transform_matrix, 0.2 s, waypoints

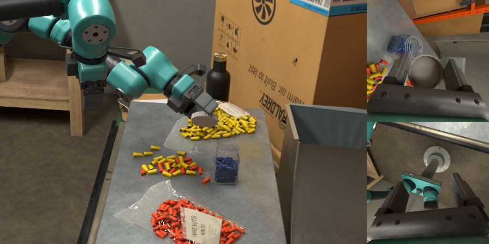R 611 -217 317, -10 33 -94, 27 -90 -35, 82. L 884 -42 169, 77 -43 -47, 16 -58 80, 66. Camera 764 -1351 893, 4 87 -50, 100 -2 5
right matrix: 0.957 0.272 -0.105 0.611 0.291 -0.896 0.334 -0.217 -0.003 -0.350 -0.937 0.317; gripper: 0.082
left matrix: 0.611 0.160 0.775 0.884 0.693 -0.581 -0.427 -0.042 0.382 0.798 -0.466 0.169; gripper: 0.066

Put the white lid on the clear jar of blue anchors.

right matrix: 0.927 0.352 -0.126 0.626 0.372 -0.832 0.412 -0.205 0.040 -0.428 -0.903 0.317
left matrix: 0.627 0.271 0.731 0.844 0.775 -0.318 -0.546 -0.072 0.084 0.908 -0.410 0.187; gripper: 0.058
